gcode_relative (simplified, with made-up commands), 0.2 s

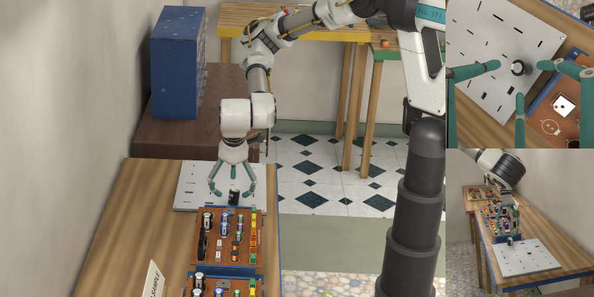R 284 -415 59, -26 -27 -93, 66 65 -37, 66, tips 0 -42 200, 33 19 199, -33 19 200. Base. Camera 1445 791 1033, -61 -65 -45, -74 67 2

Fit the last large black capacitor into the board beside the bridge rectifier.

G91 G1 X-5.3 Y-5.7 Z0.6 A6.6 B-6.8 C-0.4 S63.6
M100 (thumb) 0.0 1.0 -0.3
M100 (base) 0.0 0.5 0.0
